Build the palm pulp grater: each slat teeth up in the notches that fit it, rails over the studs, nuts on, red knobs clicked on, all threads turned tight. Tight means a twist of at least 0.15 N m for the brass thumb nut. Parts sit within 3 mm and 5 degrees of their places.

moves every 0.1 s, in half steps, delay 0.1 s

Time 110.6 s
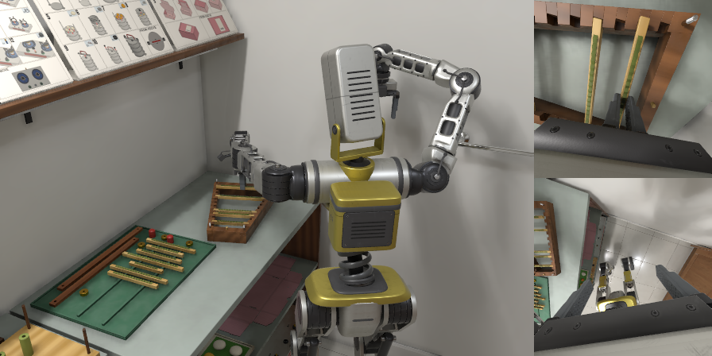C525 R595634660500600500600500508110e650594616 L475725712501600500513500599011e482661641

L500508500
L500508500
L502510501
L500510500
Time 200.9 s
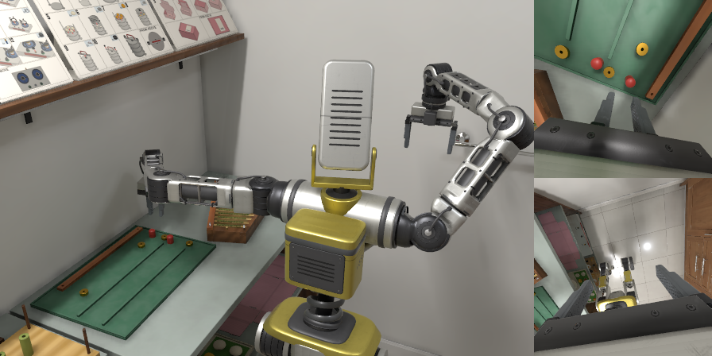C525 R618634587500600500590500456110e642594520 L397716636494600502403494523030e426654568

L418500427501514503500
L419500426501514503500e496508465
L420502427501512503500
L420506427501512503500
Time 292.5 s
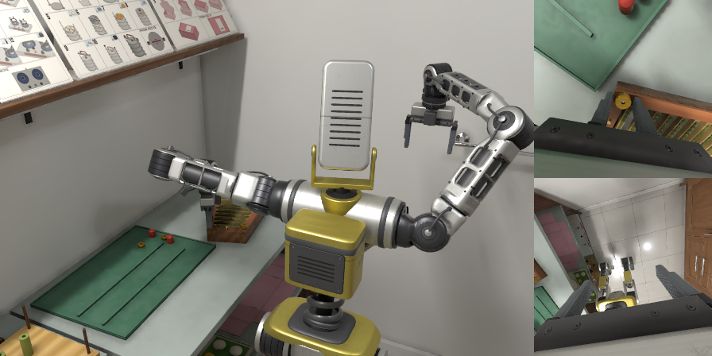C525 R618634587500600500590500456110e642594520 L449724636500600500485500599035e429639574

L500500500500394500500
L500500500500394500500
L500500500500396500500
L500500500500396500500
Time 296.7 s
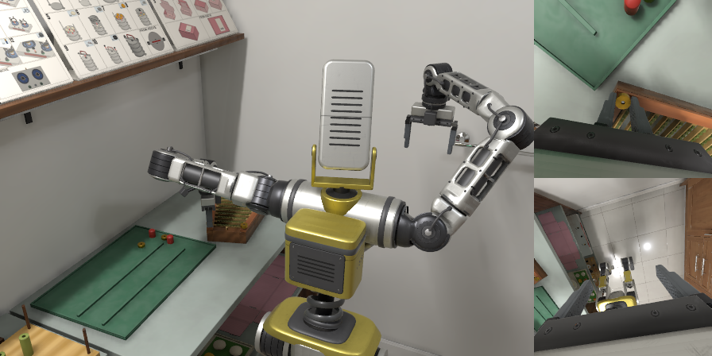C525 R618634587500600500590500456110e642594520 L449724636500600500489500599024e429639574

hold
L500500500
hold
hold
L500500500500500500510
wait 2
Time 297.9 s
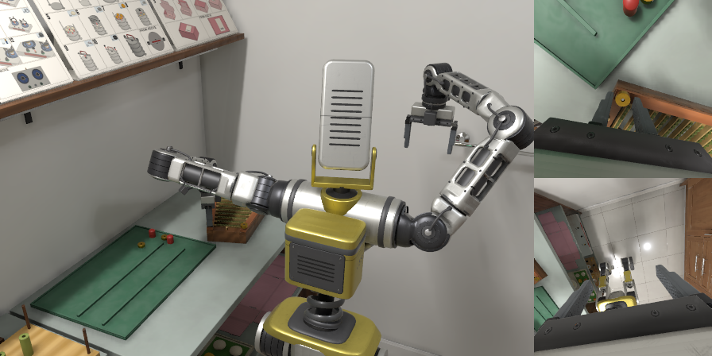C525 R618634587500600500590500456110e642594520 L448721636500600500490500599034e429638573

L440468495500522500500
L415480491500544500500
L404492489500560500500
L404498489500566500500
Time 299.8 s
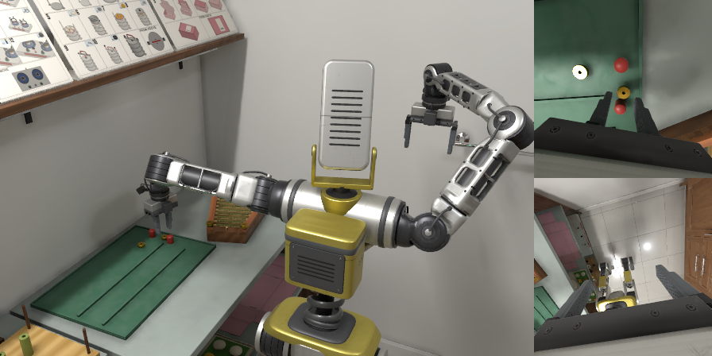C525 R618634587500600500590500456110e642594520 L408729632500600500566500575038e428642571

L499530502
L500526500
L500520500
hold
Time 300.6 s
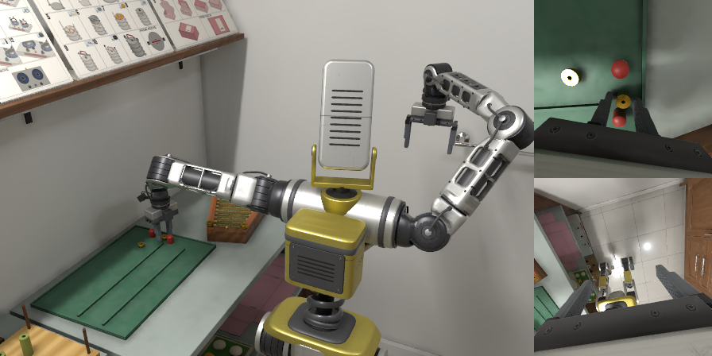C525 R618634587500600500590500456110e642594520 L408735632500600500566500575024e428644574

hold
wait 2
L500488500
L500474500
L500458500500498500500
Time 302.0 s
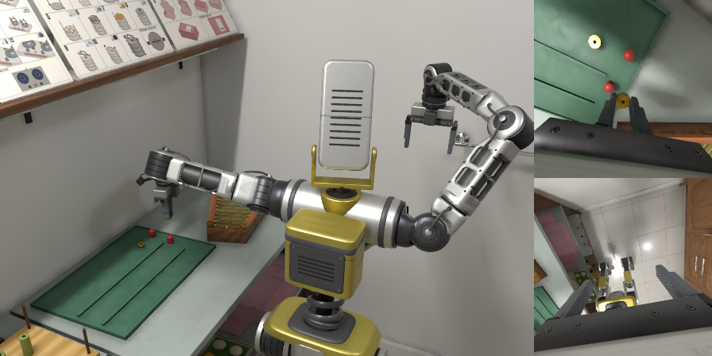C525 R618634587500600500590500456110e642594520 L415715637500600500514500599023e428637570

L520500514
L510500506501500498500
L503500502
hold
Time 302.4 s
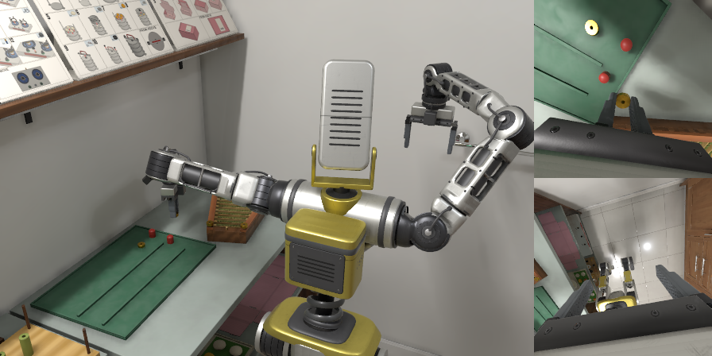C525 R618634587500600500590500456110e642594520 L418715639500600500511500599023e428638571

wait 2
B507500500
B518500500
B531500500
B542500500
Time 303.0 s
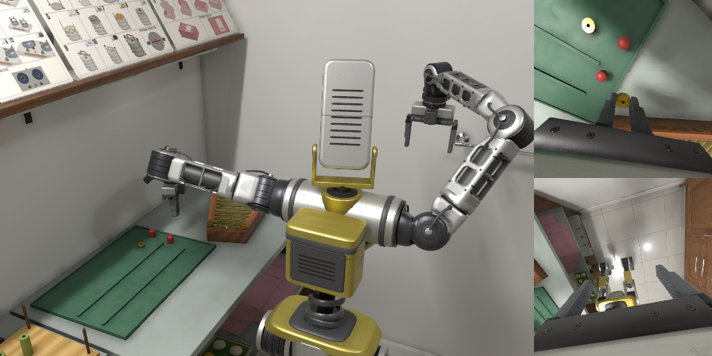C525 R619633589500600501590500456110e644594523 L419715641500600501511499599023e430638574

B552500500
B558500501
B562500501
B563500500
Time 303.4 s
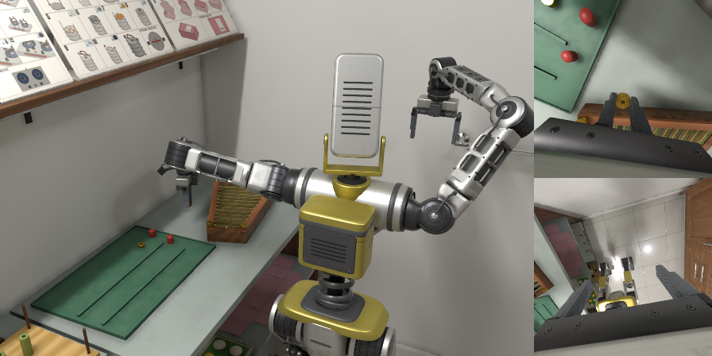C525 R631634612500600500590500456110e656594549 L430715664500600500511500599023e442638599

B561500500
B556500500
B549500500
B540500500
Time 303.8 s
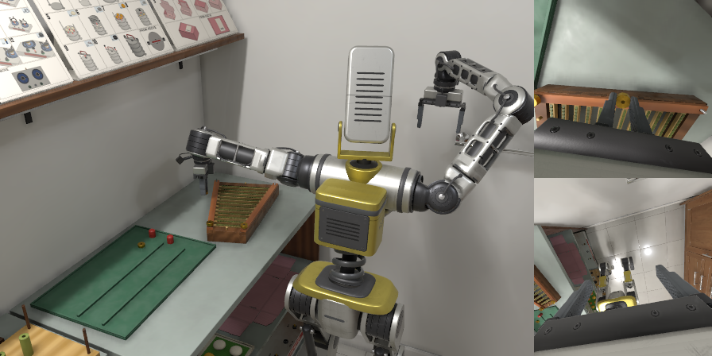C525 R642634636500600500590500456110e667594572 L442716688500600500511500599023e453638622

B529500500
B517500500
hold
hold
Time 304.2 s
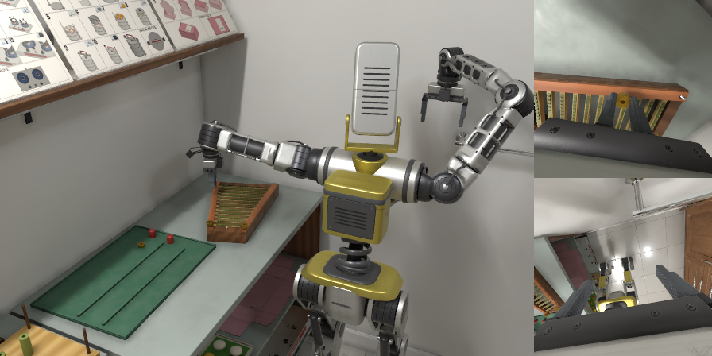C525 R647634646500600500590500456110e671594580 L447716698500600500511500599023e457638630

hold
hold
hold
hold
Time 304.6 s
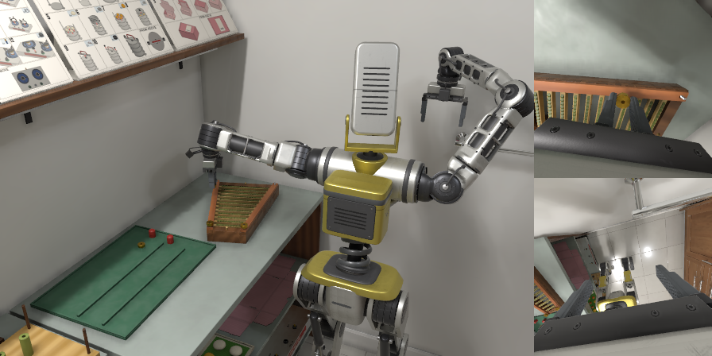C525 R647634646500600500590500456110e671594579 L446715697500600500511500599023e457638629

hold
L503494502500492500500
L511486504500480500500
L525484508500464500500
L538486514500448500500
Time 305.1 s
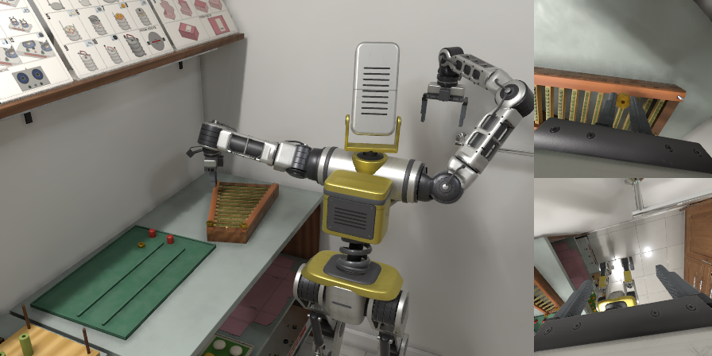C525 R647634646500600500590500456110e671594579 L448714698500600501500499600023e457637629

L544490517500438500500
L545492518500432500500
L544496517498430499500
L540498515499430497500
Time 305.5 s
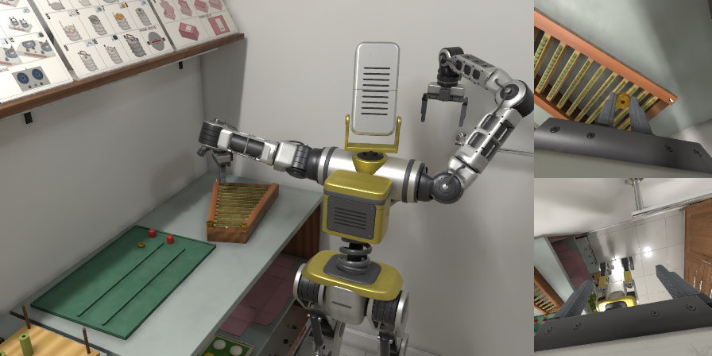C525 R647634646500600500590500456110e671594579 L458711702500600500454499589023e458637632

L540500515501428498500
L537498515500428500500
L537498515500430500500
L536500514500430500500
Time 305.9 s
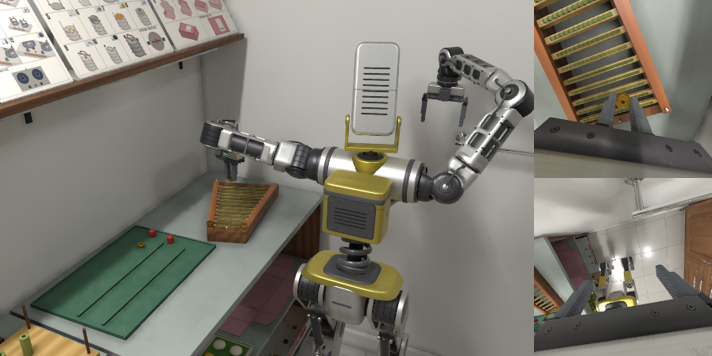C525 R647634646500600500590500456110e671594579 L466711705500600500415500553023e458639636

L537500513500428500500
L537500513501428498500
L534500513501430498500
L534500513500430500500
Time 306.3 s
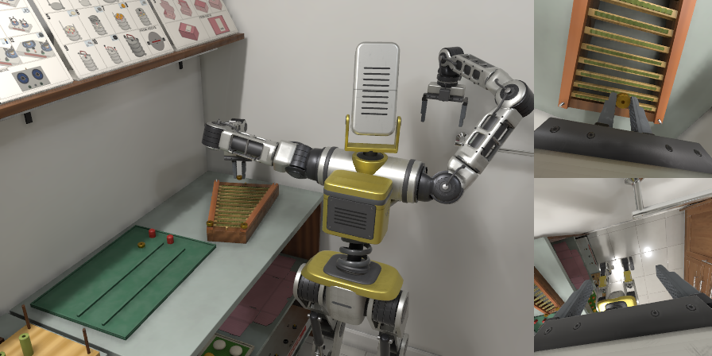C525 R647634646500600500590500456110e671594579 L474711708500600501400500501023e459641639

L536500514500428500500
L537500515501428498500
L536500514500430500500
L538500514498430499500
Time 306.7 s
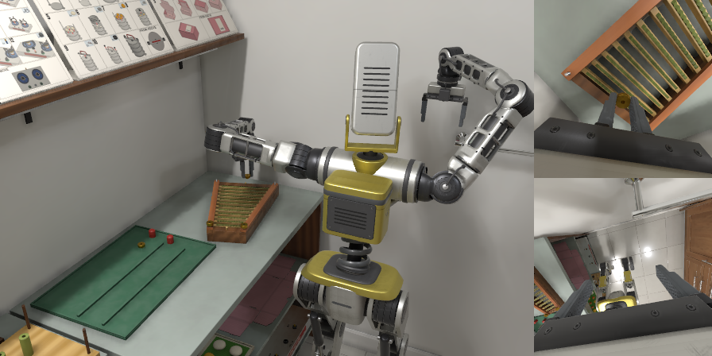C525 R647634646500600500590500456110e671594579 L481711711500600501410500456023e460644642

L538500514500430500500
L539498516500428500500
L542498516501428498500
L544500517501430498500
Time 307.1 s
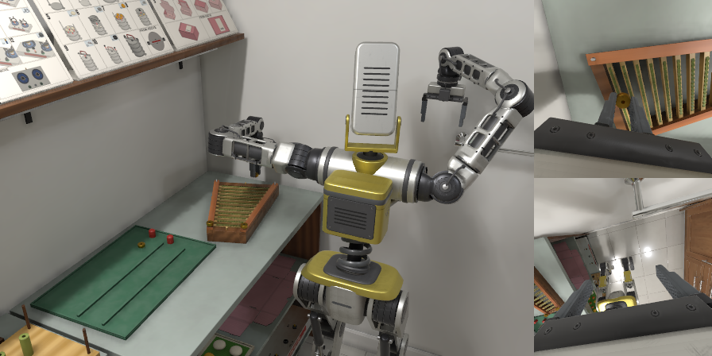C525 R647634646500600500590500456110e671594579 L489711714500600500445500416023e462650647

L547500519500430500500
L550500521500434500500
L551500519500452500500
L550500518500470500500
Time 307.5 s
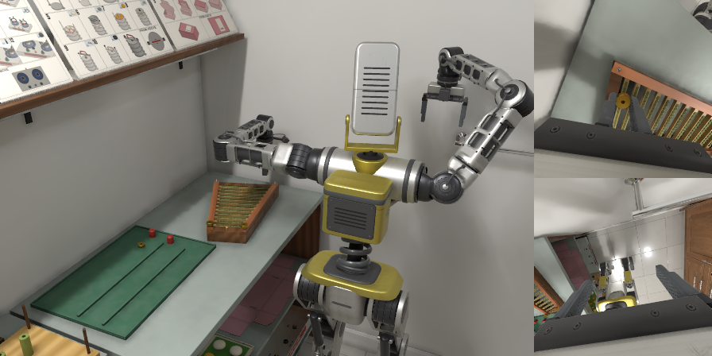C525 R647634646500600500590500456110e671594579 L500711718500600500494500400023e466658654

L536504514500486500500
L518506509
L506506501
L503502499
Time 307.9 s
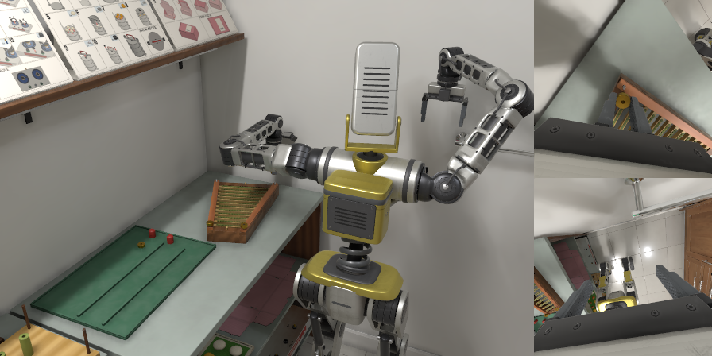C525 R647634646500600500590500456110e671594579 L507712721500600500508500400023e471664659

hold
L500500500500498500500
hold
hold
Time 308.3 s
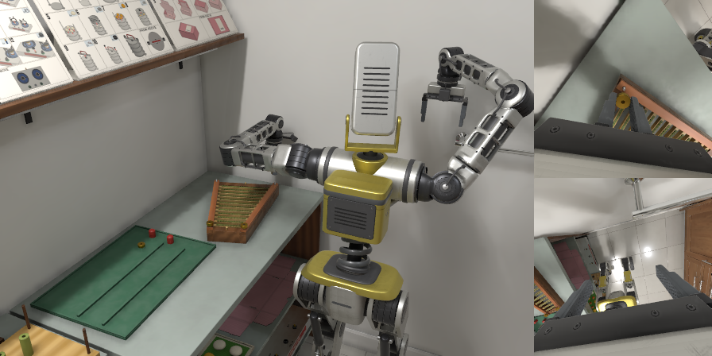C525 R647634646500600500590500456110e671594579 L508712721500600500509500400023e471664659

hold
hold
hold
L498500499
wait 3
L501508498
L504516498
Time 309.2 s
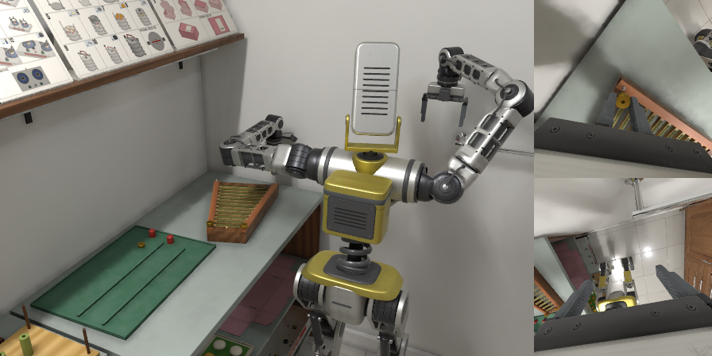C525 R647634646500600500590500456110e671594579 L508712721500600500509500400023e470664659

L504524498
L503530499500502500500e498496499
L500526500e498496499
L500514500
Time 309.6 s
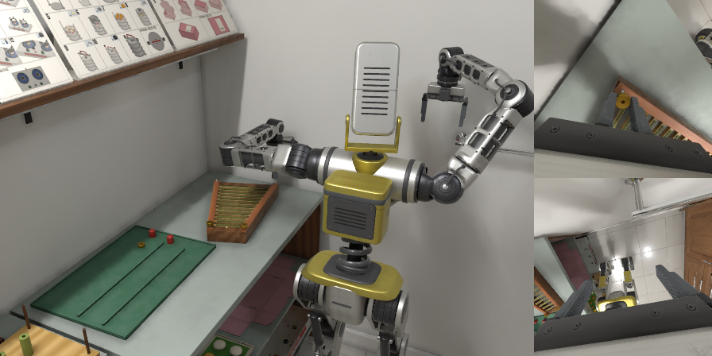C525 R647634646500600500590500456110e671594579 L508717720500600500508500400023e470664659

L500508500
L500502500
hold
hold
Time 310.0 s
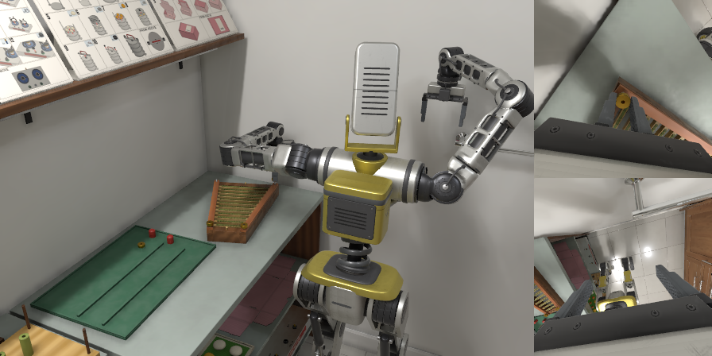C525 R647634646500600500590500456110e671594579 L508720720500600500508500400023e470664659

L500500500
L500502500
L500506500
L500508500
L500510500
L500510500
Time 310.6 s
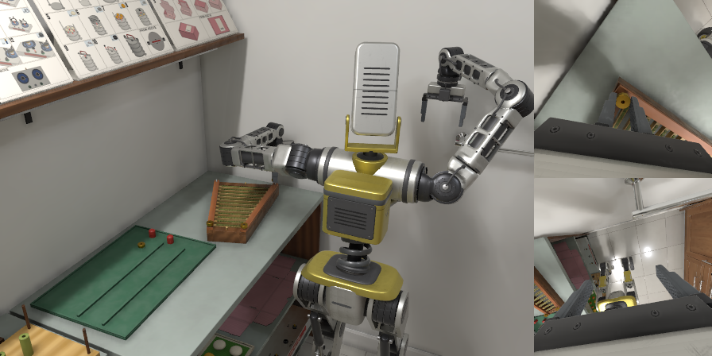C525 R647634646500600500590500456110e671594579 L508721720500600500508500400023e470665659

L500510500
L500510500
L500508500
hold
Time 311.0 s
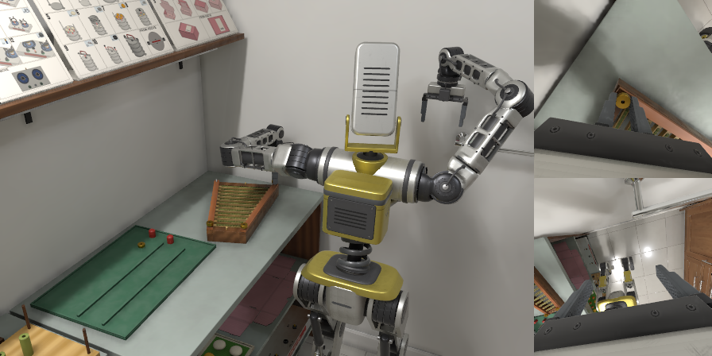C525 R647634646500600500590500456110e671594579 L508723720500600500508500400023e471665659

hold
L498502499500542500500
L498500499500586500500
L498500499500602500500
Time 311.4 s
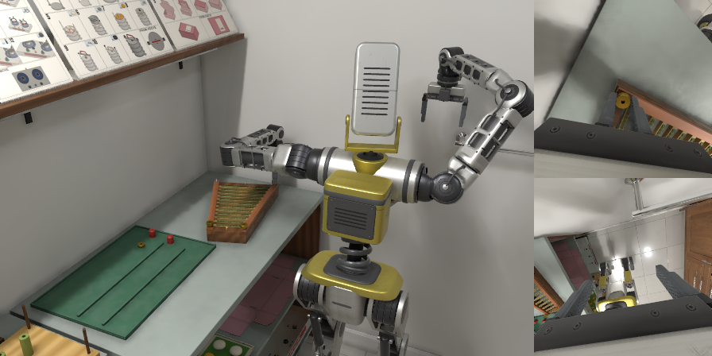C525 R647634646500600500590500456110e671594579 L508723720500600500486500401023e470665659

L500500500500602500500
L500500500500602500500
L500500500502602501500
L500500500502604501500
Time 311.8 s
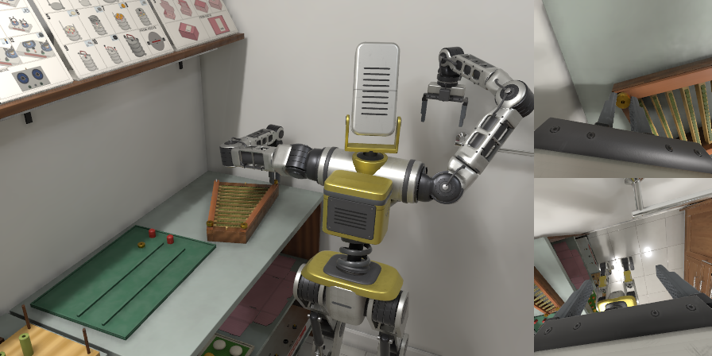C525 R647634646500600500590500456110e671594579 L508723720500600500421500439023e470665659

L500500500500604500500
L500500500500602500500
L500500500500602500500
L500500500499602502500
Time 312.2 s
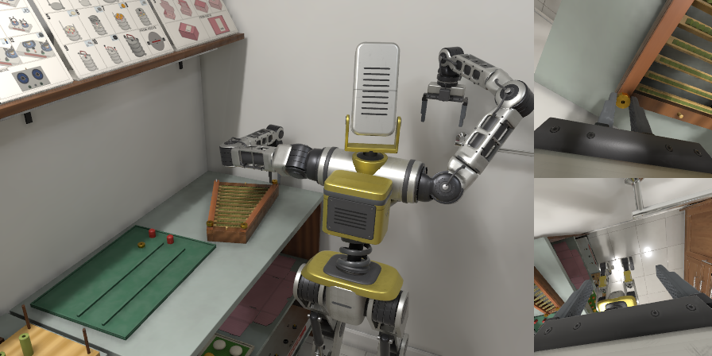C525 R647634646500600500590500456110e671594579 L508723720500600500401500512023e470665659

L500500500499602502500
L500500500500602500500
L500500500502604501500
L500500500502604501500
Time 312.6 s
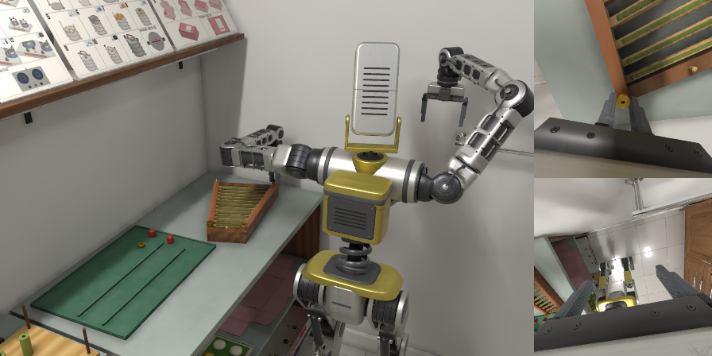C525 R647634646500600500590500456110e671594579 L508723720500600500437500578023e470665659

L500500500499602502500
L500500500499602502500e501490503
L501500498500604500500
L501500498500604500500
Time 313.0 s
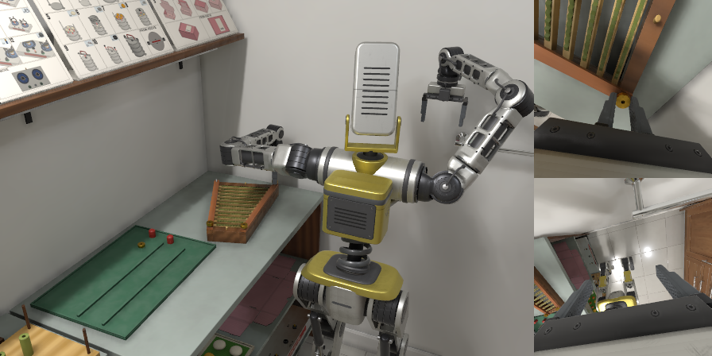C525 R647634646500600500590500456110e671594579 L508723720500600500511500599023e470664659

L501500498500602500500
L501500498500602500500
L501500498500602500500
L501500498500602500500
